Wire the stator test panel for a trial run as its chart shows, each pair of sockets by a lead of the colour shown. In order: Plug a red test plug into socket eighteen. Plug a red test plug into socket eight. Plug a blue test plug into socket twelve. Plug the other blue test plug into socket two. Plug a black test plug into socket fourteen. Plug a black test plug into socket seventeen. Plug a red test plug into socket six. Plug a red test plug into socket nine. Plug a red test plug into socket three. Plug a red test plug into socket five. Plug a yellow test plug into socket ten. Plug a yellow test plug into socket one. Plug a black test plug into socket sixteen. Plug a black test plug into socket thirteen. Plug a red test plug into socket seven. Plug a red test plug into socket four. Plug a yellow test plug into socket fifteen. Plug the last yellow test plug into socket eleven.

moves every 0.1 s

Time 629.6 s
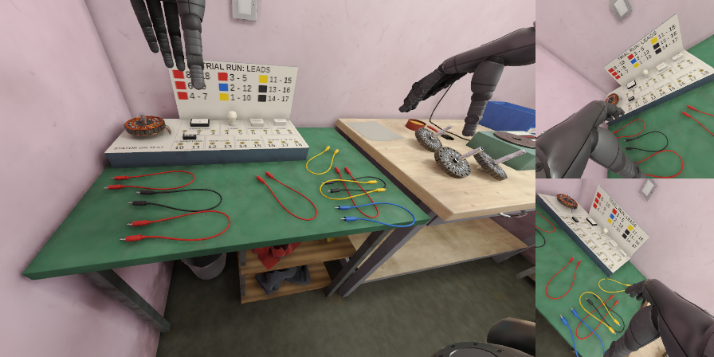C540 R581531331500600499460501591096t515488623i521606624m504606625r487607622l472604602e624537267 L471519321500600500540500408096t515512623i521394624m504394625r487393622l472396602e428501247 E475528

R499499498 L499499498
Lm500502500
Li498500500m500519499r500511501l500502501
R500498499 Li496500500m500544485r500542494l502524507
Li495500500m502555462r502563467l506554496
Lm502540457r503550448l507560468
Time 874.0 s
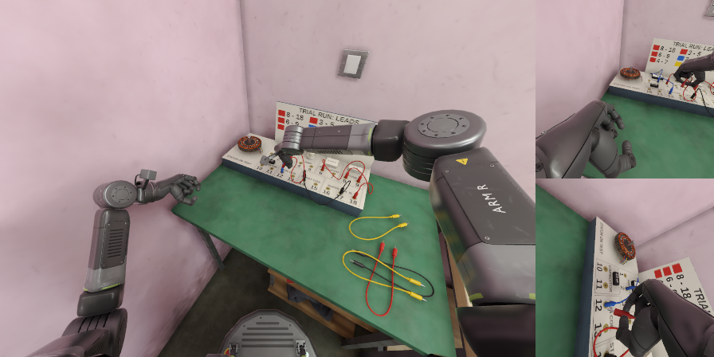C546 R519624386534593516458500591001t517535606i519556608m506545563r490543556l478542551e571550309 L439623344567574502503500400011t517472606i518434608m506457574r490460566l479461560e407630252 E500545

R545493528512506473500t501509495i502491495
R547495528512506473500t501508496i501492495e488513504
R546497526511505472500t501509496i501491495e494527502
R546506522511505472500i502491495e491536504
R542512519510505473500e487538502
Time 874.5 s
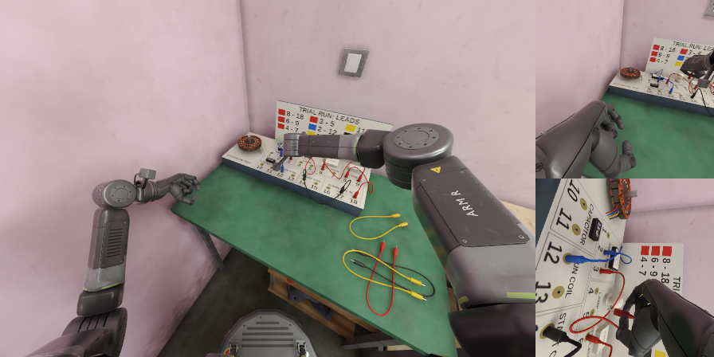C546 R543622400574563526467500594000t517535606i519556608m506545563r490543556l478542551e566557311 L439622343567574502503500400011t517472606i518434608m506457574r490460566l479461560e407630252 E500545

R532520513508505476500t501509495e481538500
R520524507506504481500e478538499
R509521502504502488500e484530497
R504515499t501509496
R502508499t501506498i501494497l500500499
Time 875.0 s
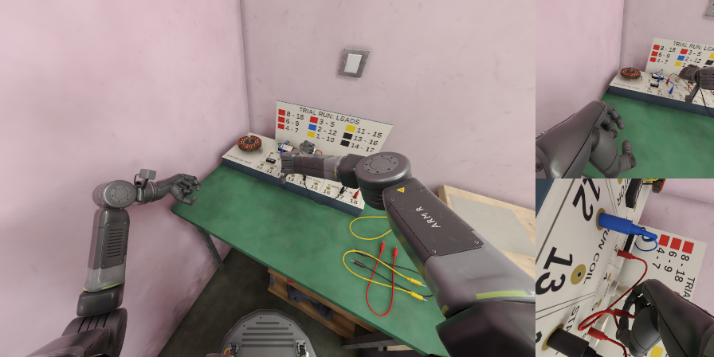C546 R551630403587542526472500596001t517535606i519556608m506545563r490543556l478542551e558572310 L439623343567574502503500400011t517472606i518434608m506457574r490460566l479461560e407630252 E500545

R501504499t500504498i500495498
hold
Rt501505498l501500501
hold
hold
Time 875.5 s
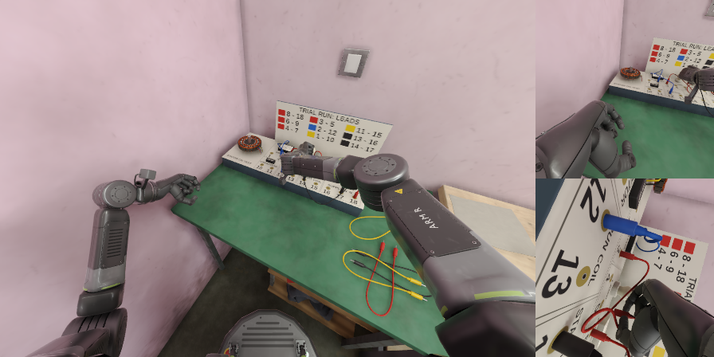C546 R551631403587542526472500596001t517534606i518556609m506545563r490543556l478542551e558573310 L439623343567574502503500400011t517472606i518434608m506457574r490460566l479461560e407630252 E500545

R500501499501500504500
R500504499502500507500
R500505499502500509500
R500505499501500509500
R500506499
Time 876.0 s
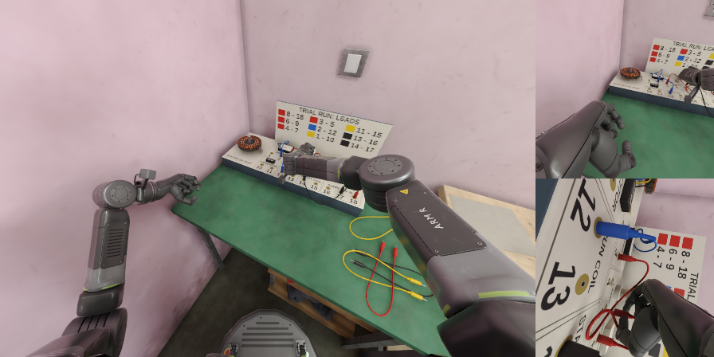C546 R550634403582551527472495596001t518534606i518556609m506545563r490543556l478542551e560573310 L439623343567574502503500400011t517472606i518434608m506457574r490460566l479461560e407630252 E500545

R501507499
R501506499
hold
R501502499500500503500i501494497
R501501499499500505500t501506497i501493496
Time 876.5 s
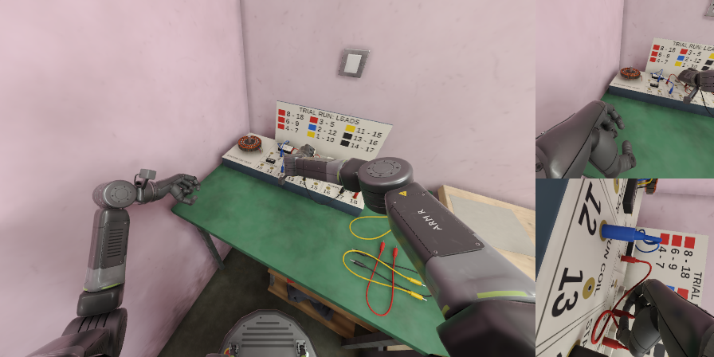C546 R551636403580553527472494596001t517535606i518556609m506545563r490543556l478542551e560575310 L439623343567574502503500400011t517472606i518434608m506457574r490460566l479461560e407630252 E500545

Rt501507497
R501500499499499502500t502508496i502491495
Rt502509496
Rt502510495i502490494
R501501498
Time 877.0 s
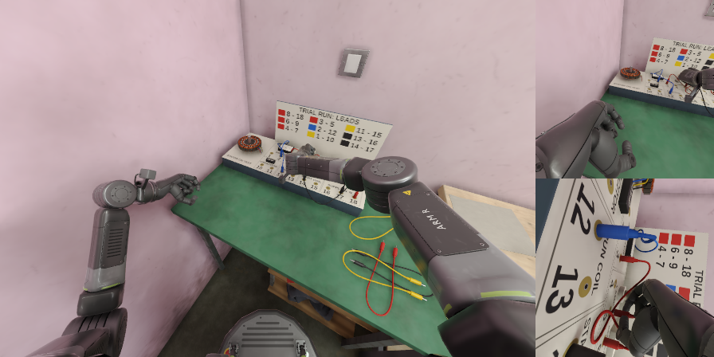C546 R550636403579556527472494596001t517535606i519556608m506545563r490543556l478542551e562574310 L439623343567574502503500400011t517472606i518434608m506457574r490460566l479461560e407630252 E500545

hold
hold
R501497499
R501494499
R501493499
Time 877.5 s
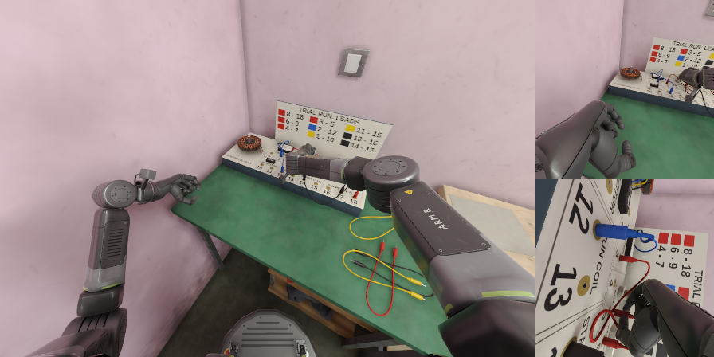C546 R550635403578556527471495596001t518535606i519556608m506545563r490543556l478542551e562574310 L439623343567574502503500400011t517472606i518434608m506457574r490460566l479461560e407630252 E500545

R501494499t501507497i502493496l500500499
Rt500505498i501495497
R500500498
R496500496l500500501
R492500493
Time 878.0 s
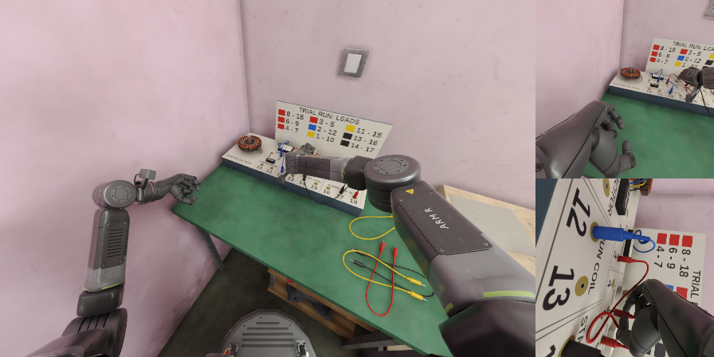C546 R549635402578556527472495596001t517534606i519556608m506545563r490543556l478542551e562573310 L439623343567574502503500400011t517472606i518434608m506457574r490460566l479461560e407630252 E500545

R489499490
R489499490
R491499492
R495498495
R500495498
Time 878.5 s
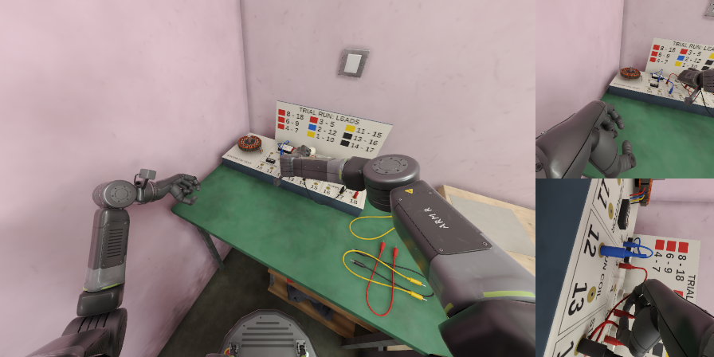C546 R545635399579556527471495596001t517534606i519556608m506545563r490543556l478542551e562573310 L439623343567574502503500400011t517472606i518434608m506457574r490460566l479461560e407630252 E500545

R504490501
R507487503
R510486505
R512493507
R513500508
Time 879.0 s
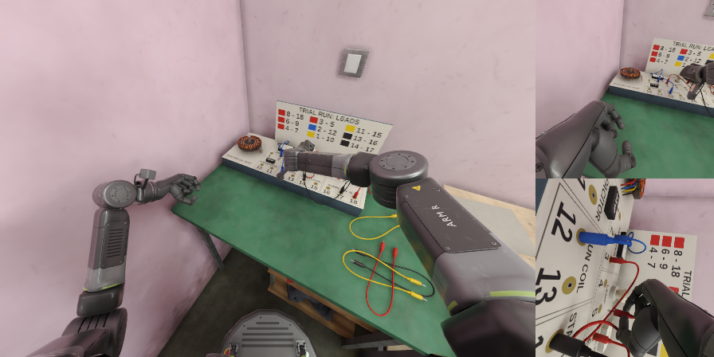C546 R549630402578556527472495596001t517534606i519556608m506545563r490543556l478542551e564571310 L439623343567574502503500400011t517472606i518434608m506457574r490460566l479461560e407630252 E500545

R509503505
R504501502
hold
hold
hold
R501502499
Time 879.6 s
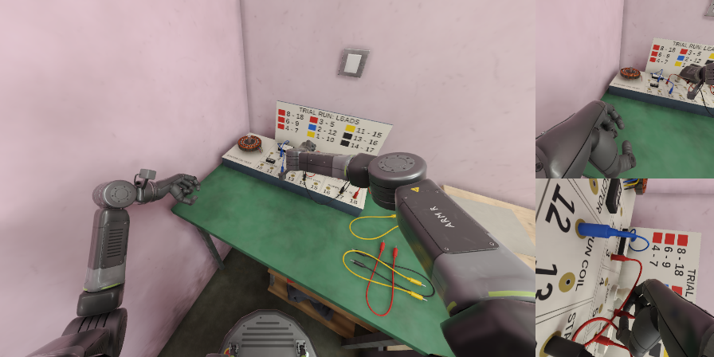C546 R550631403579556527472495596001t517534606i519556608m506545563r490543556l478542551e564572310 L439623343567574502503500400011t517472606i518434608m506457574r490460566l479461560e407630252 E500545

R501505499
R501506499
R500505499e495501500
R501505499
R501506499
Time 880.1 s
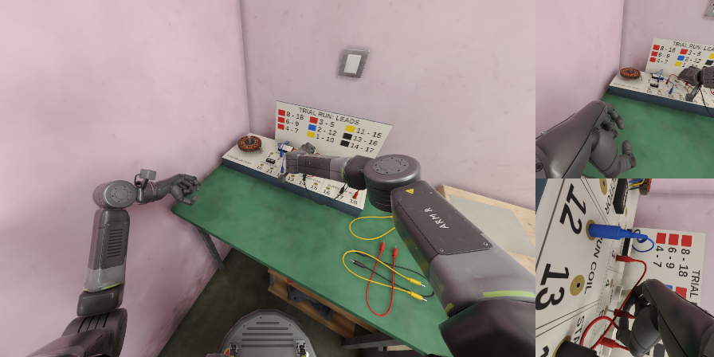C546 R550635403579556527472495596001t517534606i519556608m506545563r490543556l478542551e562573310 L439623343567574502503500400011t517472606i518434608m506457574r490460566l479461560e407630252 E500545

R501506499
hold
R501500499
Rt501506497i501494497
hold
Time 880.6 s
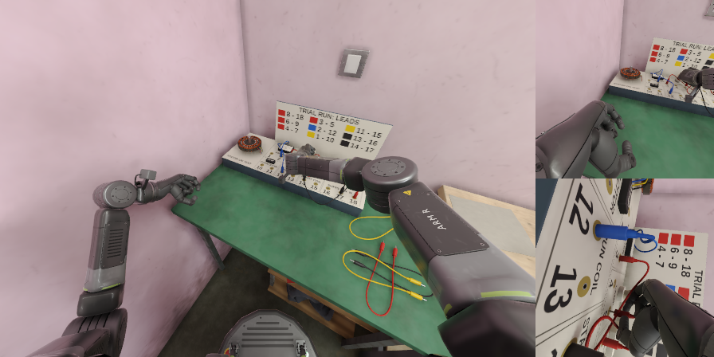C546 R550636403579556527472495596001t517535606i519556608m506545563r490543556l478542551e562574310 L439623343567574502503500400011t517472606i518434608m506457574r490460566l479461560e407630252 E500545

Ri501493496
Rt502507497i502492496l501500500
R501501499t502513493i503487492m500500501r500499501
R501503499t503520488i504481487l501500501
R501505498t504525483i505477482
R501508498r500500499l500500499
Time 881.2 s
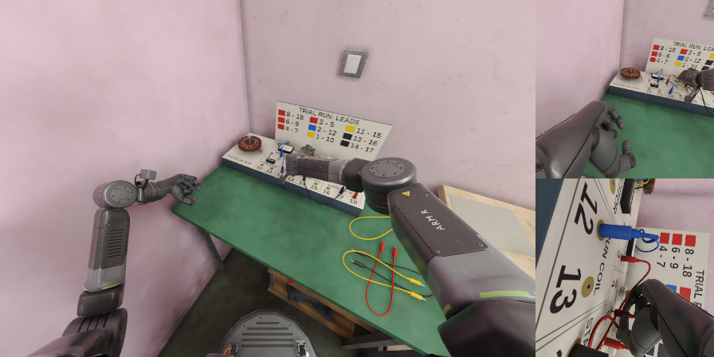C546 R551637403579556526472494596000t517535606i519556609m506545564r490542557l478542552e562575310 L439623344567574502503500400011t517472606i518434608m506457574r490460566l479461560e407630252 E500545

R501511498t504525483i506476481m500500499r500501499l500500499
R501515497
R501518496t505525483
R502518496
R502521496
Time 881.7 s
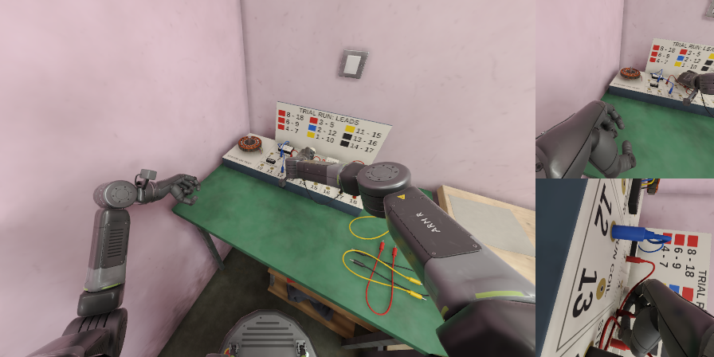C546 R551640404579555527472493596000t514537605i518557609m506545563r490543556l478542551e561578310 L439623344567574502503500400011t517472606i518434608m506457574r490460566l479461560e408630253 E500545

R502522496
R502522496
hold
hold
hold
R501506499
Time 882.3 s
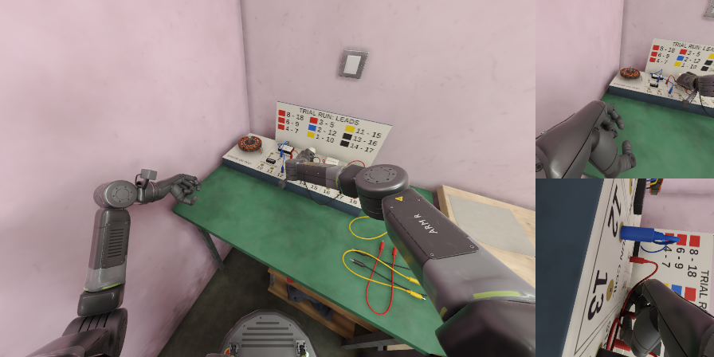C546 R551641404579555528472493596000t512537604i518558609m506545563r490543556l478542551e560579310 L439623344567574502503500400011t517472606i518434608m506457574r490460566l479461560e408630253 E500545

R501496501t508523486
R501495501t507517490i504481485m500500502r500499502l500499501
R501495501t505505497i502494494m500498507r500496504l500499503
Rt503496501i499505498m500499507r500498508l501497506
Rt503494502i499507499m500500506r500499507l501498507
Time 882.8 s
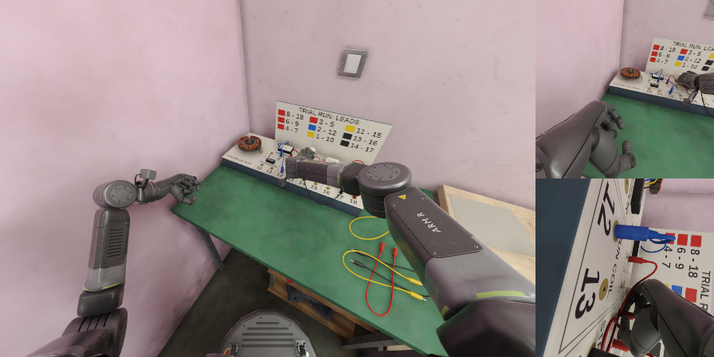C546 R550640403578556526472495596000t516535605i519557607m506543569r490540561l478540554e560578309 L439623344567574502503500400011t517472606i518434608m506457574r490460566l479461560e407630252 E500545

Rt502494502i498508500m500500506
Ri499506500m500500502r500500502
Rt501498500m500500502r500500501
R500499498t501496499i499505500
R496496497
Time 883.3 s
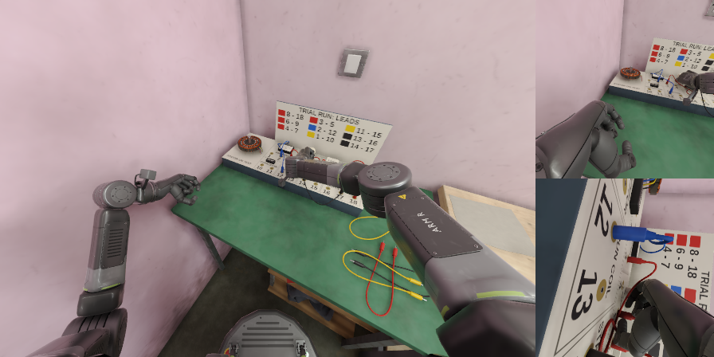C546 R550640403579556527472495596012t518529607i517567607m506543574r490540566l479539559e561577309 L439623343567574502503500400011t517472606i518434608m506457574r490460566l479461560e407630252 E500545

R491492495500501501500t500494499i499505500
R484484492498501506500t499495500i499504500e502485503
R481477487496502513500i499505499
R483471480494504521500i499505500
R488470472492505526500t499497500i499506499
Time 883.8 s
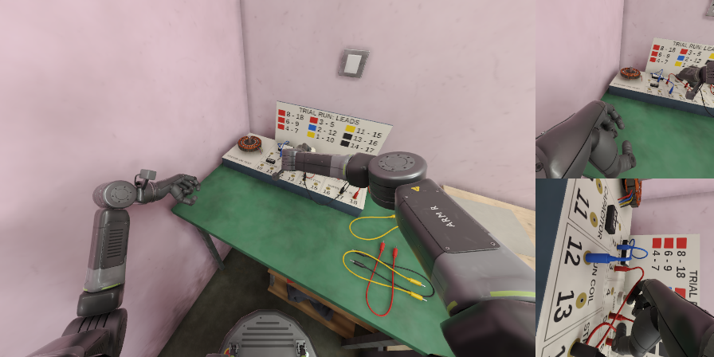C546 R543633398569569522475495597022t517522606i516574607m506543574r490540566l479539559e566570310 L439623343567574502503500400011t517472606i518434608m506457574r490460566l479461560e407630252 E500545

R498471465492505529500i499505500
R506475461492505530500t499496500i500502500e558483484
R512481458493505531500t499496501e560489478
R514484458493505531500
R517488457494506531500i500499500
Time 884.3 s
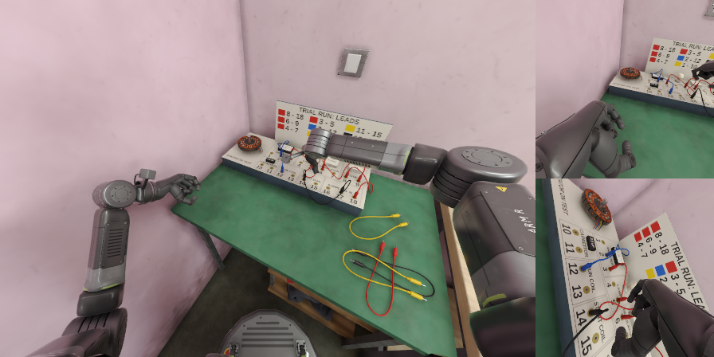C546 R542623379528596508485496599029t516517607i516578607m506543574r490540566l479539559e593563301 L439622343567574502503500400011t517472606i518434608m506457574r490460566l479461560e407630252 E500545

R519491457494506531500t500503500i500498501
R520494456495505531500t501504499i500498500
R520494457496505531500t501510498i501492498m500500498r500500498l500501498
R520497456496505531500t501503500i501496500m500500501r500500501l500500501e546504445
R520499457496505531500t500503499i500496499m500500499r499500500l501500500
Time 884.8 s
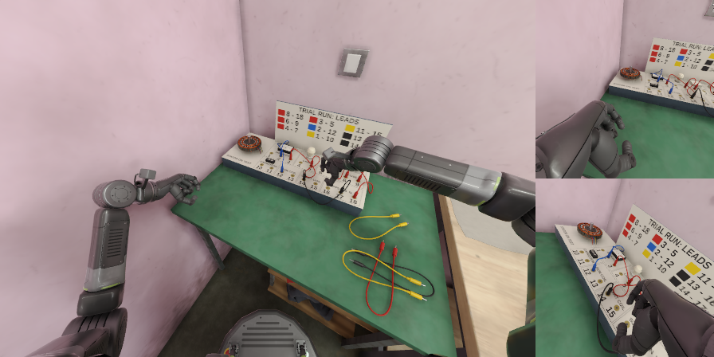C546 R549619358477597501495498600019t517524606i517572606m506543573r490540565l479539558e618566278 L439622344567574502503500400011t517472606i518434608m506457574r490460566l479461560e407630252 E500545

R519503458497505531500t501510497i502490497m500500498r500500498l500500498
R518505463498505531500t500500501i500496501m500500501r500500501l500500501
R514507472499504526500t500500501i500497502r500500501l500500501
R509508483500503520500t500499502
R503507492500502511500t500503499i500496499m500500499r500500499
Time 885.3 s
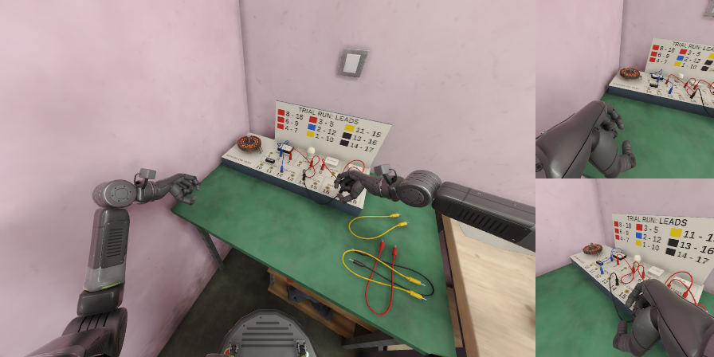C546 R555621343436577502503500600013t517526606i517566608m506543574r490540566l479539559e629567255 L439622344567574502503500400011t517472606i518434608m506457574r490460566l479461560e406630253 E500545

R501505498t501510496i502489495m500500497r500500497l501500498
Rt501500500i500501500m499500500r500500501l501500500
R499501500500500500500i499504502m500500502l500500501
R499500499t500496502r500500502
hold
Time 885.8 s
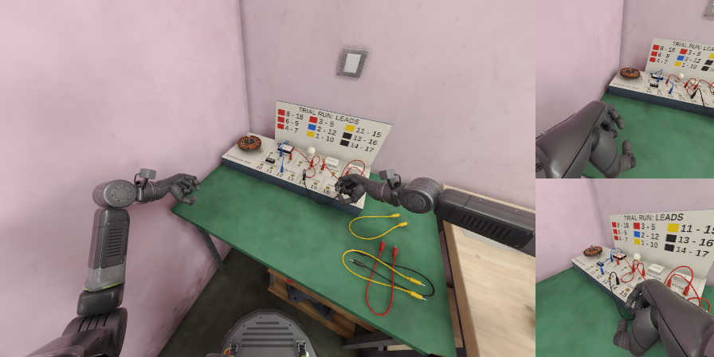C546 R555623342433574503504500600011t518529606i517565608m506543575r490540566l479539560e630568254 L439622344567574502503500400011t517472606i518434608m506457574r490460566l479461560e407630253 E500545

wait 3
R499499500
hold
R498499500
hold
R499500500
hold
